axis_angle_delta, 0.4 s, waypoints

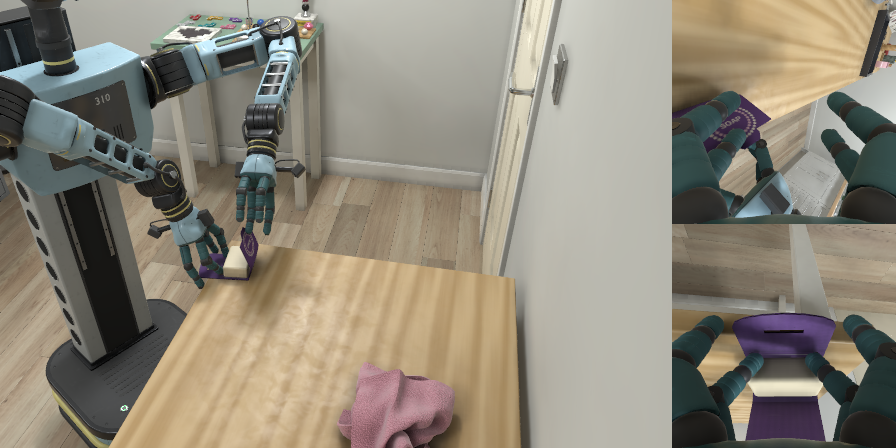R 417 56 10, 31 24 -92, -60 80 0, 96, tips 19 -56 131, 19 56 131, -19 27 131, -19 -27 131. L 501 107 130, 48 -62 -62, 38 -49 79, 69, tips 19 43 131, 19 -43 131, -19 -43 131, -19 43 132. Base. Camera 1266 -488 815, -55 60 -59, 74 67 0

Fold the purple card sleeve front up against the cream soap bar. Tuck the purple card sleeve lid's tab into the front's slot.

right position: 0.0 0.0 -0.2; rotation: -0.03 0.00 1.00 0.4; gripper: 9.6; thumb: 0.0 0.0 0.0; index: 0.0 -0.1 0.0; middle: 0.0 0.0 0.0; ring: 0.0 0.0 0.0
left position: -2.7 -2.1 -1.6; gripper: 7.0; thumb: 0.0 0.0 0.0; index: 0.0 -0.1 0.0; middle: 0.0 0.0 0.0; ring: 0.0 0.0 0.0
base: 0.0 0.0 0.0
